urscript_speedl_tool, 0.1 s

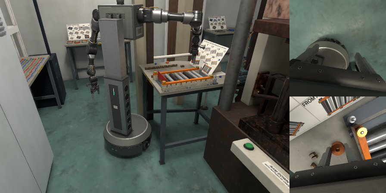R 476 573 1770, 0 100 0, 3 0 -100, 39. L -583 987 1846, 0 100 0, 28 0 96, 110. Base. Camera 1549, -1 48 88, 100 2 0

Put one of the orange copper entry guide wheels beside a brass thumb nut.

speedl(in_tool([0.151, 0.175, 0.006, -0.01, 0.00, -0.40]), a=5) # right
rq_move(187) # right
speedl(in_tool([0.000, 0.000, 0.000, 0.00, 0.00, 0.00]), a=5) # left
rq_move(0) # left
set_base([0.000, 0.000, 0.00])
